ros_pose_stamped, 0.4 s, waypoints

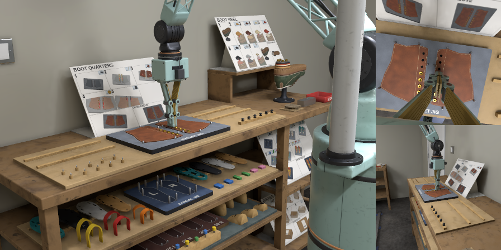R 787 -36 56, 0 0 -100, -1 -100 0, 0. Camera -433 1061 477, 69 -67 -26, -70 -71 -2
pose: {position: {x: 0.7869, y: -0.0364, z: 0.0558}, orientation: {x: -1.000, y: 0.003, z: 0.001, w: 0.001}}
gripper: {position: 0.0000}

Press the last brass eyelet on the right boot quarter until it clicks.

pose: {position: {x: 0.7870, y: -0.0364, z: 0.0619}, orientation: {x: -1.000, y: 0.003, z: 0.000, w: 0.000}}
